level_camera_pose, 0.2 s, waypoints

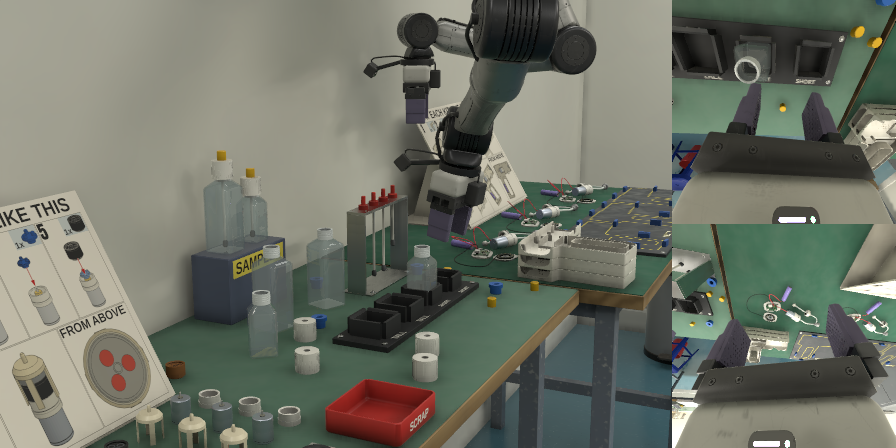R 166 198 1949, 0 100 0, 15 0 99, 94. L 183 350 1544, -17 98 11, 58 1 82, 52. Base. Camera 479, 0 21 98, 100 2 0
R542549737500600500515500599094 L546588636483598511558501582052 B500500500

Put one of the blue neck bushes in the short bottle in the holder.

L559596642494600505565500576052
